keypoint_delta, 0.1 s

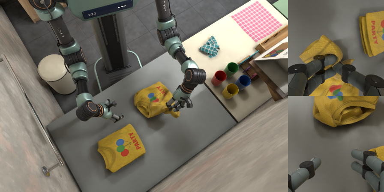R -133 1097 303, 46 85 25, 48 0 -87, 49, tips 0 -34 146, 12 33 147, -12 33 147. L 149 1045 297, -34 86 -38, -88 -43 -19, 0, tips 0 5 142, 12 -6 145, -12 -6 144. Base. Camera 1197, 1 94 33, 100 -1 0

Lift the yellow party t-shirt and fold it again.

R496497500499500503502500494t500500500i500500500m500500500 L502489507492492493493492487t500484491i500514493m500514493 B500500500
